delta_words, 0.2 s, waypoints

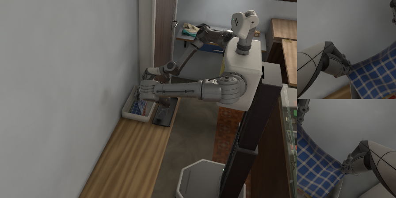R -12 1205 1579, -45 88 13, -89 -46 3, 0, tips 17 41 136, 24 53 135, 8 52 135, -12 51 131. L -57 1202 1380, -43 88 20, 85 47 -25, 0, tips 17 -43 136, 26 -54 136, 8 -54 137, -11 -51 131. Base. Camera 1371, 1 66 75, 100 -1 0

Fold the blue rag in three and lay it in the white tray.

R left 10 down 9 away 3 tipaway 0t504534486i497486494m498491495 L left 10 down 10 away 3 tipaway 0t504470486i494517492m498510495r500500500 B500500500
